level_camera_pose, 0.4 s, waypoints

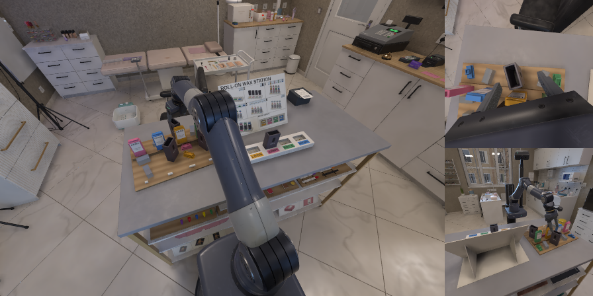R -234 528 709, -32 90 31, 71 0 70, 79. Base. Head -18 48. Camera 1575, 0 74 67, 100 0 0
R441632427468590531571500570079 B500500500 E500500

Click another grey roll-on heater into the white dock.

R434636428466588533570500572079
